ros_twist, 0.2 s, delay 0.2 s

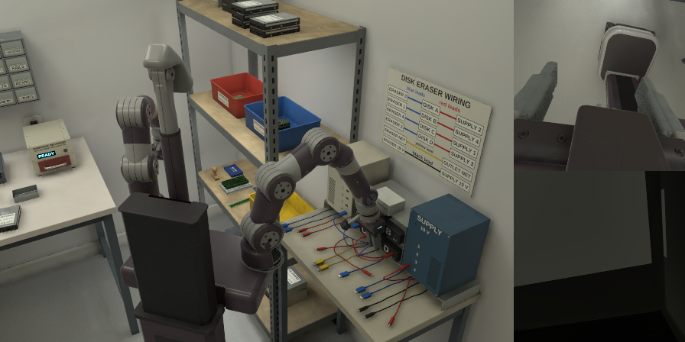R 340 -501 77, 18 -20 -96, -71 -70 2, 15. L 321 257 242, 0 0 -100, 0 -100 0, 94. Base. Camera -995 -554 1138, 81 29 -51, 31 -95 -4

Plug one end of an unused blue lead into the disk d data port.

right_twist: {linear: {x: -0.028, y: -0.002, z: -0.009}, angular: {x: 0.03, y: 0.08, z: -0.07}}
right_gripper: {position: 0.000}
left_twist: {linear: {x: 0.000, y: 0.000, z: 0.000}, angular: {x: 0.00, y: 0.00, z: 0.00}}
left_gripper: {position: 0.094}
cmd_vel: {linear: {x: 0.000, y: 0.000}, angular: {z: 0.00}}
